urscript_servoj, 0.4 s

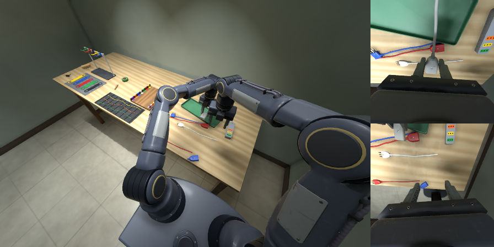R joints -40 43 -1 77 -16 72 41, 450 72 251, 2 0 -100, 10 -100 0, 65. L joints 12 68 43 48 -56 94 -164, 606 185 117, -21 1 -98, -12 -99 2, 34. Torso joints 532. Camera 40 36 739, 54 29 -79, 47 -88 0
servoj([-0.7051, 0.7576, -0.0090, 1.3488, -0.2862, 1.2626, 0.7136]) # right
rq_move(105) # right
servoj([0.2118, 1.1924, 0.7499, 0.8391, -0.9695, 1.6355, -2.8642]) # left
rq_move(176) # left
set_torso([0.532])

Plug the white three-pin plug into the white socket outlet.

servoj([-0.7295, 0.9711, 0.0689, 1.1642, -0.3601, 1.1878, 0.4806]) # right
rq_move(136) # right
servoj([0.3416, 1.0516, 0.7886, 0.9279, -0.8685, 1.6455, -2.4607]) # left
rq_move(252) # left
